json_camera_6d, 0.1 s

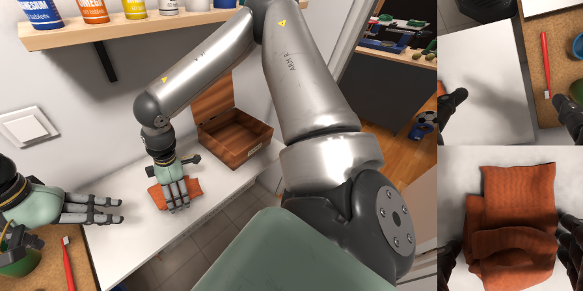R -144 142 584, -1 72 69, 40 64 -66, 116, tips 0 -68 146, 23 66 147, 0 66 147, -23 66 147. L -316 182 380, 4 71 71, -92 30 -25, 100, tips 0 60 145, 23 -103 129, 0 -58 147, -23 -99 132. Base. Camera 1366, 0 -72 -69
{"right": {"position": [-0.144, 0.142, 0.584], "rotation": [0.916, -0.275, 0.294, 0.402, 0.636, -0.659], "gripper": 0.116, "thumb": [0.000, -0.068, 0.146], "index": [0.023, 0.066, 0.147], "middle": [0.000, 0.066, 0.147], "ring": [-0.023, 0.066, 0.147]}, "left": {"position": [-0.316, 0.182, 0.380], "rotation": [0.386, 0.640, -0.664, -0.922, 0.298, -0.249], "gripper": 0.100, "thumb": [0.000, 0.060, 0.145], "index": [0.023, -0.103, 0.129], "middle": [0.000, -0.058, 0.147], "ring": [-0.023, -0.099, 0.132]}, "base": [0.000, 0.000, 0.000]}

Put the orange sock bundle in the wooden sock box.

{"right": {"position": [-0.144, 0.142, 0.584], "rotation": [0.916, -0.275, 0.293, 0.402, 0.636, -0.659], "gripper": 0.097, "thumb": [0.000, -0.058, 0.146], "index": [0.023, 0.055, 0.147], "middle": [0.000, 0.055, 0.147], "ring": [-0.023, 0.055, 0.147]}, "left": {"position": [-0.316, 0.182, 0.380], "rotation": [0.386, 0.640, -0.664, -0.922, 0.298, -0.249], "gripper": 0.100, "thumb": [0.000, 0.060, 0.145], "index": [0.023, -0.103, 0.128], "middle": [0.000, -0.058, 0.147], "ring": [-0.023, -0.104, 0.129]}, "base": [0.000, 0.000, 0.000]}
